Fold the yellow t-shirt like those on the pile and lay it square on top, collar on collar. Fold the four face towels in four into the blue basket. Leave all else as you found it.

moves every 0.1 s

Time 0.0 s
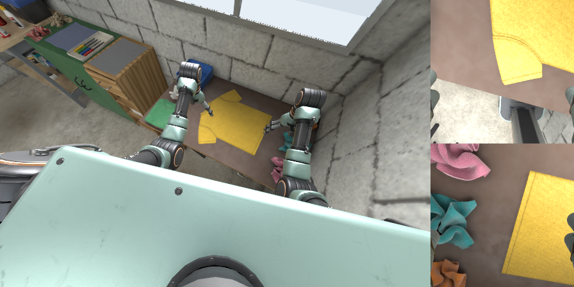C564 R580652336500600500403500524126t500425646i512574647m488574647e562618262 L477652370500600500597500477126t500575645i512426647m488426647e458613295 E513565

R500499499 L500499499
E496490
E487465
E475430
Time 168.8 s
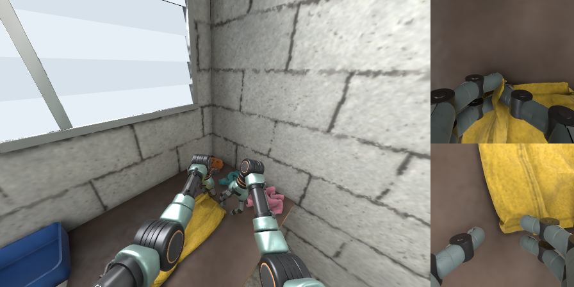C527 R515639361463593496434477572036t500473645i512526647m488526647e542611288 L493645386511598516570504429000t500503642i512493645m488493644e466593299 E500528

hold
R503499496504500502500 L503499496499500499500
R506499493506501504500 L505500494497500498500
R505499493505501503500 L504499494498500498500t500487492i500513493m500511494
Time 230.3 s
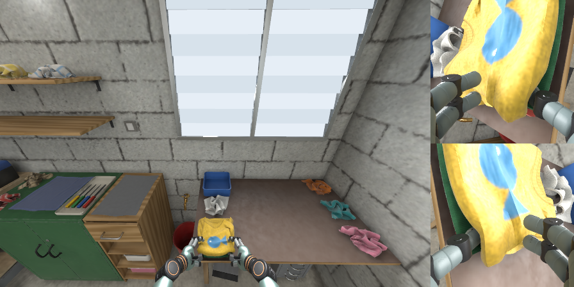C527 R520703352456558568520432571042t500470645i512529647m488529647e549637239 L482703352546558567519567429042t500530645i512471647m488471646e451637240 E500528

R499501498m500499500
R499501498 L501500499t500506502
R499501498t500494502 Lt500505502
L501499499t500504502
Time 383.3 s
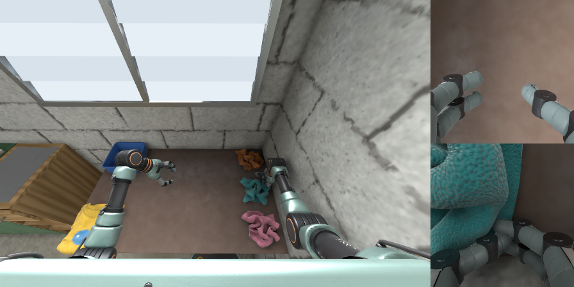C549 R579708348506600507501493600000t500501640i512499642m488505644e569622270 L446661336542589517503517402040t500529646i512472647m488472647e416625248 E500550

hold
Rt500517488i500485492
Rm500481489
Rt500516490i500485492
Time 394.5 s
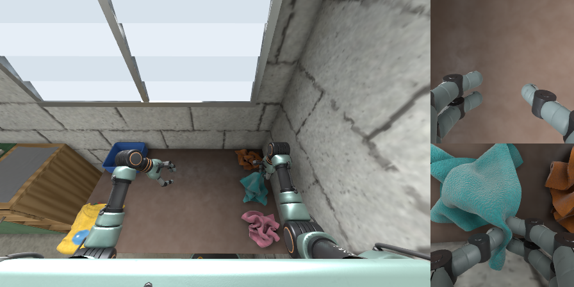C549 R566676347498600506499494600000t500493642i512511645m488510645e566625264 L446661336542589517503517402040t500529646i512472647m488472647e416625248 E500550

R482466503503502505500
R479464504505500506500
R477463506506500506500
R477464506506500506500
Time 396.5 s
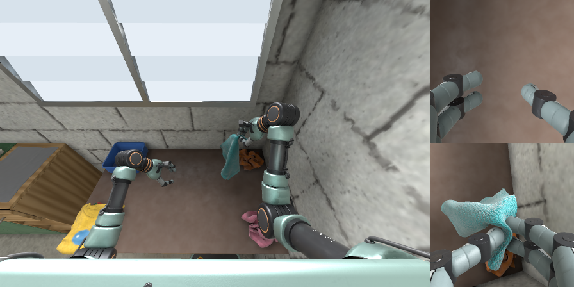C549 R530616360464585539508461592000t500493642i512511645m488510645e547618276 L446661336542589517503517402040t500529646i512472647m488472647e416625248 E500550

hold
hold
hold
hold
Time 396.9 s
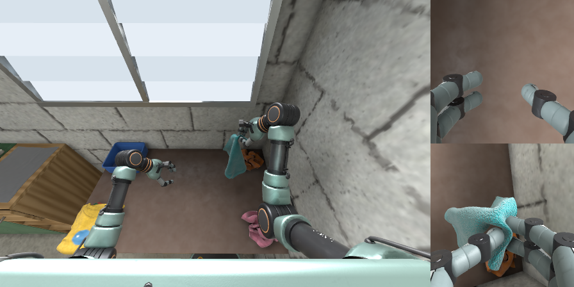C549 R530616360464585539508461592000t500493642i512511645m488510645e547618276 L446661336542589517503517402040t500529646i512472647m488472647e416625248 E500550

hold
B498504500
B495514500
B490527500
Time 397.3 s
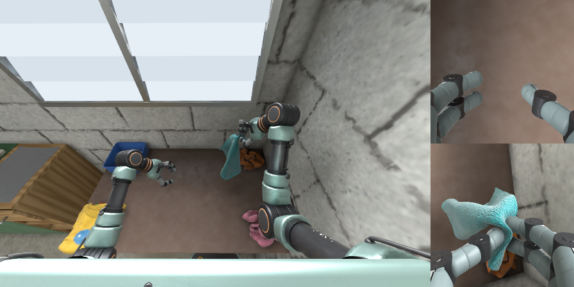C549 R529617359464585539508461592000t500493642i512511645m488510645e546618276 L445661336541589517503517402040t500529646i512472647m488472647e415625248 E500550

B486539500
B482549501
B479557501
B477561501
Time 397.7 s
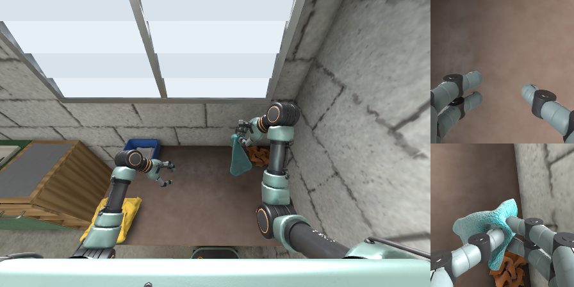C549 R529616359464585539508461592000t500493642i512511645m488510645e550618277 L445661336542589517503517402040t500529646i512472647m488472647e419625249 E500550

B477562501
B478559501
B480554500
B482549500
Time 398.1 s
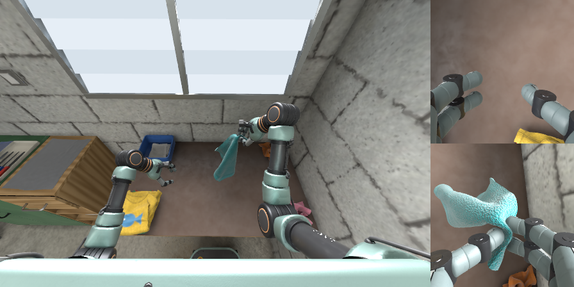C549 R530616360464585539508461592000t500493642i512511645m488510645e551618277 L446661336542589517503517402040t500529646i512472647m488472647e420625249 E500550

B486538500
B490527501
B495514501
hold
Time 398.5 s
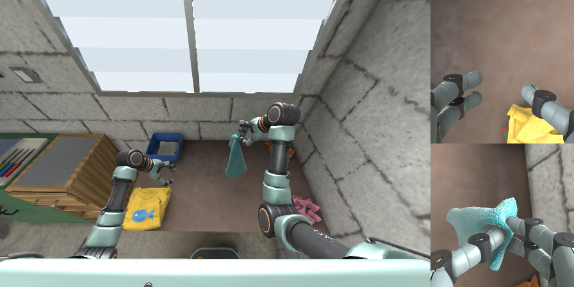C549 R531616360465585539508461592000t500493642i512511645m488510645e550618277 L447661337543589517503517402040t500529646i512472647m488472647e419626249 E500550

hold
hold
hold
hold
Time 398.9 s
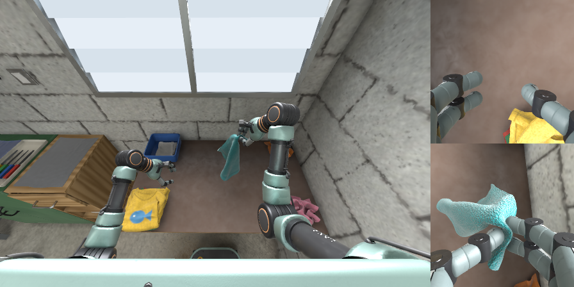C549 R529616359464585539508461592000t500493642i512511645m488510645e546618276 L445661336542589517503517402040t500529646i512472647m488472647e415625248 E500550

hold
hold
hold
hold
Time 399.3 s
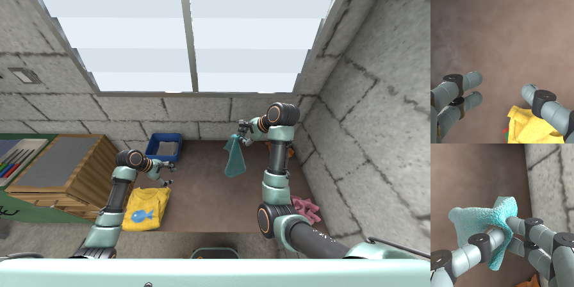C549 R530616360464585539508461592000t500493642i512511645m488510645e548618276 L446661336542589517503517402040t500529646i512472647m488472647e417625248 E500550

hold
hold
hold
hold
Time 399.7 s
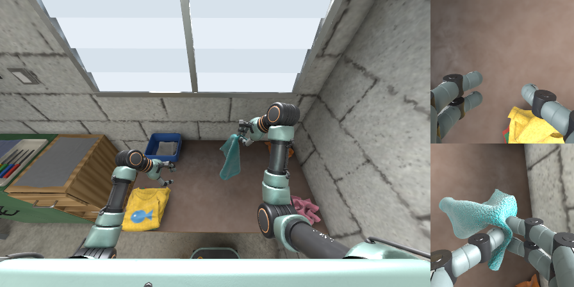C549 R530616360464585539508461592000t500493642i512511645m488510645e547618276 L446661336542589517503517402040t500529646i512472647m488472647e416625248 E500550

hold
hold
hold
hold
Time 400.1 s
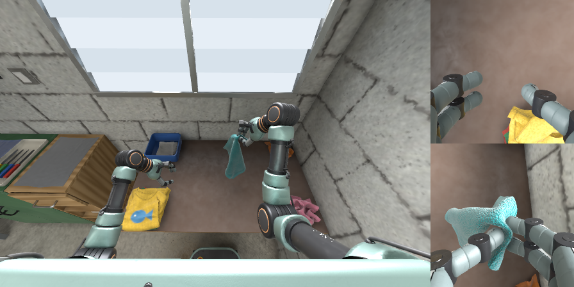C549 R530616360464585539508461592000t500493642i512511645m488510645e547618276 L446661336542589517503517402040t500529646i512472647m488472647e416625248 E500550

hold
hold
hold
hold
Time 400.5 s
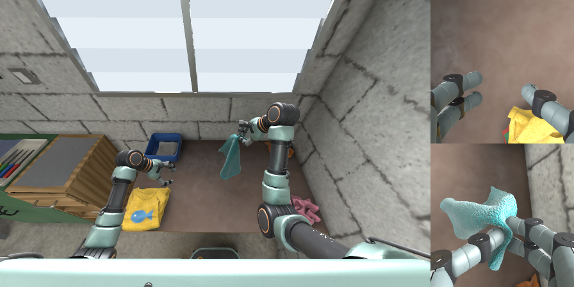C549 R530616360464585539508461592000t500493642i512511645m488510645e547618276 L446661336542589517503517402040t500529646i512472647m488472647e416625248 E500550

hold
hold
hold
hold
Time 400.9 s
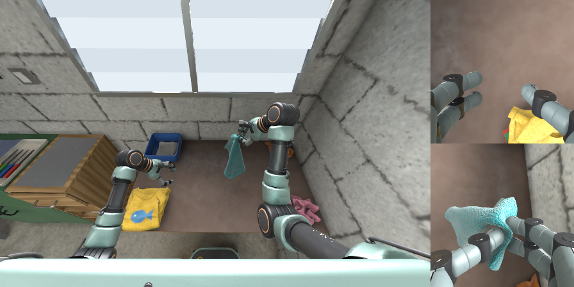C549 R530616360464585539508461592000t500493642i512511645m488510645e547618276 L446661336542589517503517402040t500529646i512472647m488472647e416625248 E500550

hold
hold
hold
hold
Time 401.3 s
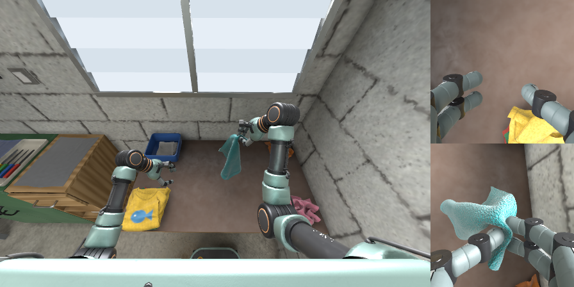C549 R530616360464585539508461592000t500493642i512511645m488510645e547618276 L446661336542589517503517402040t500529646i512472647m488472647e416625248 E500550

hold
hold
hold
hold
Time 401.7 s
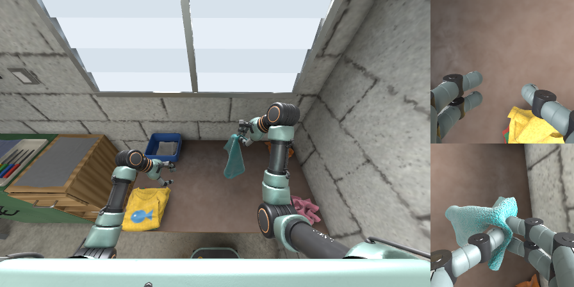C549 R530616360464585539508461592000t500493642i512511645m488510645e547618276 L446661336542589517503517402040t500529646i512472647m488472647e416625248 E500550

hold
hold
hold
hold
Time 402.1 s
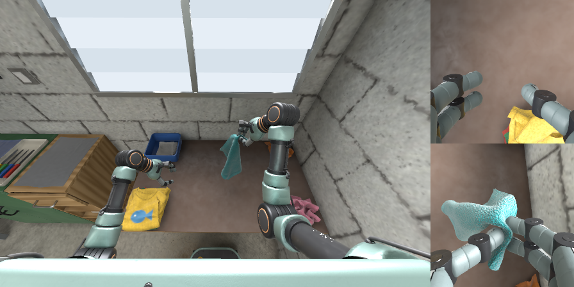C549 R530616360464585539508461592000t500493642i512511645m488510645e547618276 L446661336542589517503517402040t500529646i512472647m488472647e416625248 E500550

hold
hold
hold
hold
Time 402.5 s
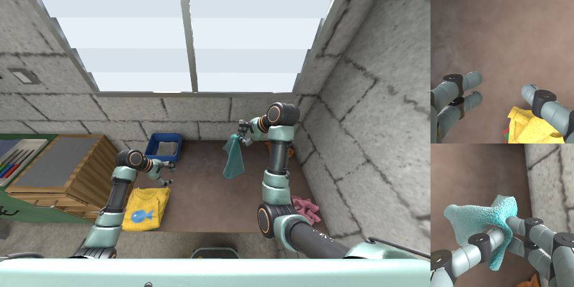C549 R530616360464585539508461592000t500493642i512511645m488510645e547618276 L446661336542589517503517402040t500529646i512472647m488472647e416625248 E500550

hold
hold
hold
hold
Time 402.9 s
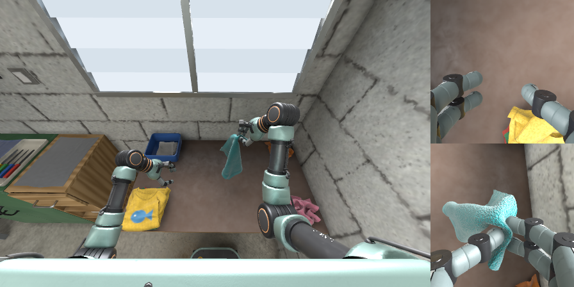C549 R530616360464585539508461592000t500493642i512511645m488510645e547618276 L446661336542589517503517402040t500529646i512472647m488472647e416625248 E500550

hold
hold
hold
hold
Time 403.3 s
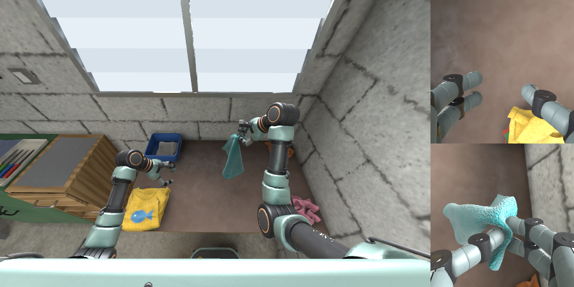C549 R530616360464585539508461592000t500493642i512511645m488510645e547618276 L446661336542589517503517402040t500529646i512472647m488472647e416625248 E500550

hold
hold
hold
hold
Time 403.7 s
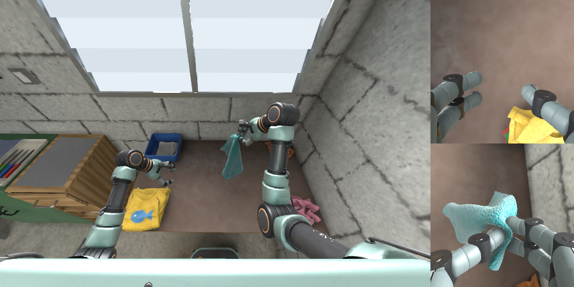C549 R530616360464585539508461592000t500493642i512511645m488510645e547618276 L446661336542589517503517402040t500529646i512472647m488472647e416625248 E500550

hold
hold
hold
hold
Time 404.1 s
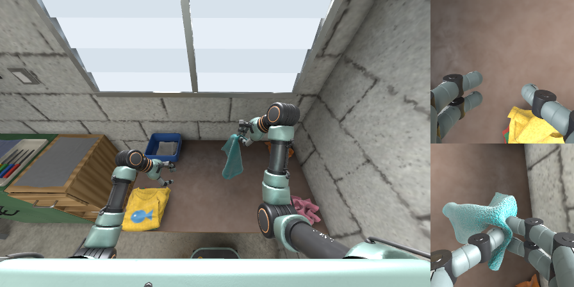C549 R530616360464585539508461592000t500493642i512511645m488510645e547618276 L446661336542589517503517402040t500529646i512472647m488472647e416625248 E500550

hold
hold
hold
hold
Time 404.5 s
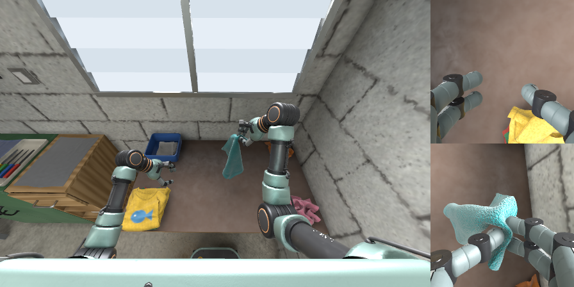C549 R530616360464585539508461592000t500493642i512511645m488510645e547618276 L446661336542589517503517402040t500529646i512472647m488472647e416625248 E500550

hold
hold
hold
hold
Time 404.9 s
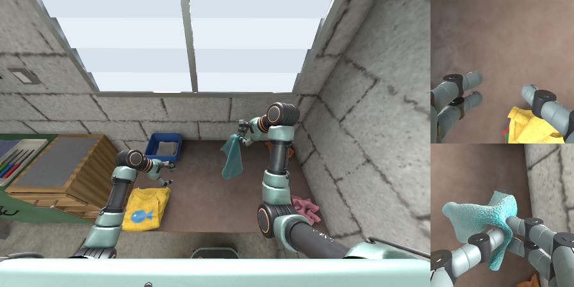C549 R530616360464585539508461592000t500493642i512511645m488510645e547618276 L446661336542589517503517402040t500529646i512472647m488472647e416625248 E500550

hold
hold
hold
hold
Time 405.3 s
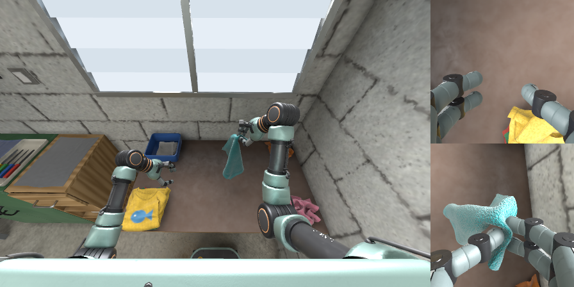C549 R530616360464585539508461592000t500493642i512511645m488510645e547618276 L446661336542589517503517402040t500529646i512472647m488472647e416625248 E500550

hold
hold
hold
hold
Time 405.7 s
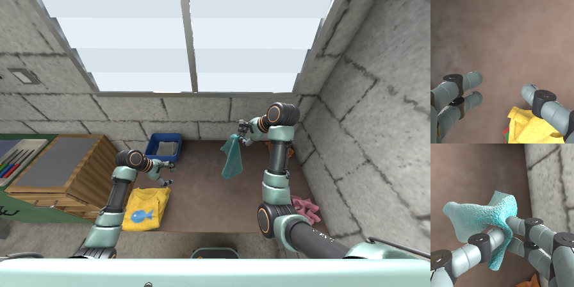C549 R530616360464585539508461592000t500493642i512511645m488510645e547618276 L446661336542589517503517402040t500529646i512472647m488472647e416625248 E500550

R501501499500497500500 L508499503500499495500
R501502499500493500500 L516500507500499490500
R501503499500492500500 L521500509500498488500
R502504499500492500500 L521500509499498488500
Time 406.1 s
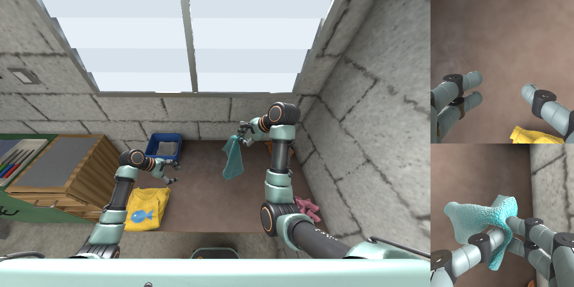C549 R530618360461585536500461592000t500493642i512511645m488510645e550618277 L452661339553583518508516402040t500529646i512472647m488472647e418626250 E500550

R501504499500492501500 L521500508499498489500
R501503499500491501500 L521500508500498488500
R501503499500491500500 L521500508500498488500
R501503499500491500500 L520500509500498488500
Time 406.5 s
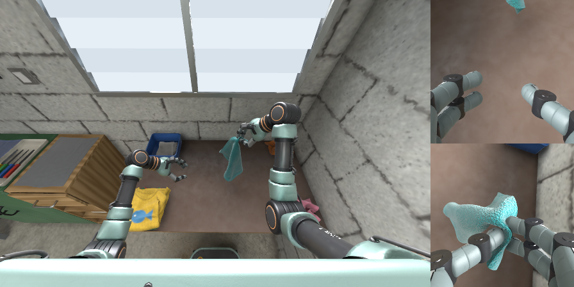C549 R530619360457585530488461591000t500493642i512511645m488510645e554618278 L461661343566573518513513402040t500529646i512472647m488472647e422626252 E500550

R500503499500491500500 L520501509500498488500
R500503499501492500500 L520501508500498488500
R501503499501492500500 L521500508500498488500
R501504499500492500500 L521500508500498488500
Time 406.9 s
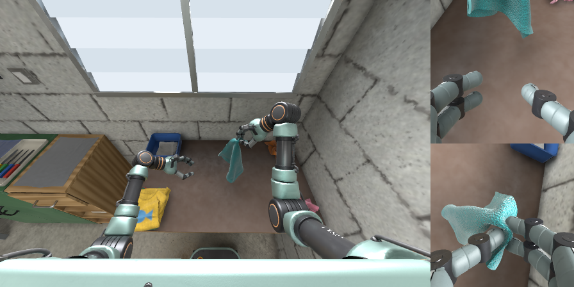C549 R530621360453585526477461589000t500493642i512511645m488509645e556617279 L470662347577561520517510402040t500529646i512472647m488472647e426626255 E500550

R501503499500491500500 L521501509500498488500
R500503499500491500500 L520501509500499488500
R500503499500492500500 L520500508500499488500
R500503499500492500500 L520501508499498488500
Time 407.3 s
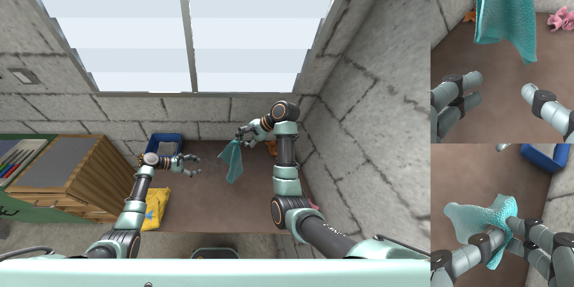C549 R530623360451585519466461586000t500493642i512511645m488509644e558616281 L478662351586546521521506402040t500529646i512472647m488472647e430626259 E500550

R501503499500492500500 L520500508499498489500
R501503499500491500500 L521500508500498489500
R501504499500491500500 L521501508500498488500
R500503499500492500500 L520501508500498489500
